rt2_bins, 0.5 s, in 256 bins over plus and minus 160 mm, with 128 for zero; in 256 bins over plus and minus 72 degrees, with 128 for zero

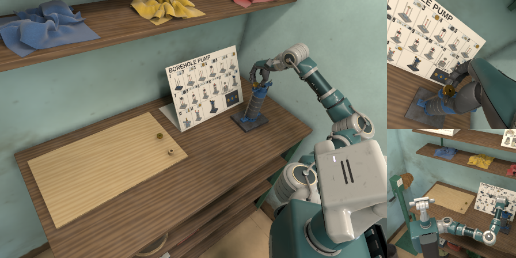R 160 -693 251, 3 0 -100, 64 -77 1, 21, tips 15 29 124, 23 65 125, 6 66 125, -10 43 56, -22 42 51. Base. Camera 340 260 886, 4 -69 -72, -98 -18 12

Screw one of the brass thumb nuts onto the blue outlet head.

0 129 128 120 128 130 128 238 128 128 128 128 128 128 128 128 128 128 128 128 128 128 128 128 128 128
